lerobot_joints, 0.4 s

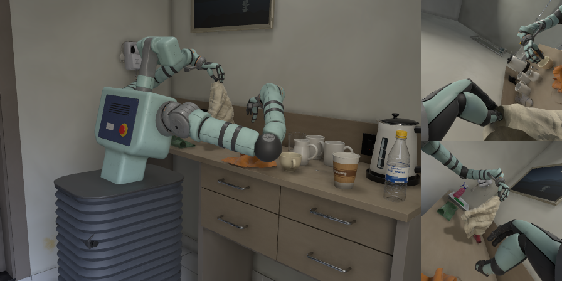R joints 36 73 7 120 130 -67 -1, 475 -212 1032, 23 44 -87, 41 77 50, 41, tips 13 13 105, 18 66 105, 3 66 105. L joints 96 63 -39 96 121 -66 4, 574 71 1161, 34 -37 -86, -27 84 -47, 0, tips 12 -29 105, 15 -39 104, 4 -39 106. Torso joints 151. Base. Camera -782 -1291 1259, 68 71 -20, 73 -69 2
{"right_j1.pos": 36.4, "right_j2.pos": 73.5, "right_j3.pos": 6.8, "right_j4.pos": 120.3, "right_j5.pos": 129.6, "right_j6.pos": -67.3, "right_j7.pos": -1.0, "right_grip.pos": 50, "right_thumb_x.pos": 12.7, "right_thumb_y.pos": 12.9, "right_thumb_z.pos": 104.8, "right_index_x.pos": 18.0, "right_index_y.pos": 66.1, "right_index_z.pos": 105.4, "right_middle_x.pos": 3.4, "right_middle_y.pos": 65.9, "right_middle_z.pos": 105.1, "left_j1.pos": 96.1, "left_j2.pos": 62.7, "left_j3.pos": -38.6, "left_j4.pos": 95.8, "left_j5.pos": 120.9, "left_j6.pos": -66.3, "left_j7.pos": 4.0, "left_grip.pos": 0, "left_thumb_x.pos": 11.7, "left_thumb_y.pos": -29.1, "left_thumb_z.pos": 105.2, "left_index_x.pos": 14.8, "left_index_y.pos": -38.6, "left_index_z.pos": 104.0, "left_middle_x.pos": 3.7, "left_middle_y.pos": -38.8, "left_middle_z.pos": 106.0, "t1.pos": 150.9, "forward.pos": 0.0, "left.pos": 0.0, "turn_left.pos": 0.0}

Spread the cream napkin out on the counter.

{"right_j1.pos": 36.3, "right_j2.pos": 73.5, "right_j3.pos": 6.8, "right_j4.pos": 120.3, "right_j5.pos": 129.6, "right_j6.pos": -67.3, "right_j7.pos": -0.9, "right_grip.pos": 51, "right_thumb_x.pos": 12.7, "right_thumb_y.pos": 11.9, "right_thumb_z.pos": 104.8, "right_index_x.pos": 18.0, "right_index_y.pos": 66.3, "right_index_z.pos": 105.1, "right_middle_x.pos": 3.5, "right_middle_y.pos": 66.0, "right_middle_z.pos": 104.9, "left_j1.pos": 96.1, "left_j2.pos": 62.9, "left_j3.pos": -38.6, "left_j4.pos": 96.2, "left_j5.pos": 120.4, "left_j6.pos": -65.8, "left_j7.pos": 4.6, "left_grip.pos": 0, "left_thumb_x.pos": 14.5, "left_thumb_y.pos": -47.9, "left_thumb_z.pos": 98.5, "left_index_x.pos": 16.6, "left_index_y.pos": -29.5, "left_index_z.pos": 100.6, "left_middle_x.pos": 4.1, "left_middle_y.pos": -33.0, "left_middle_z.pos": 102.8, "t1.pos": 150.9, "forward.pos": 0.0, "left.pos": -0.1, "turn_left.pos": 0.0}
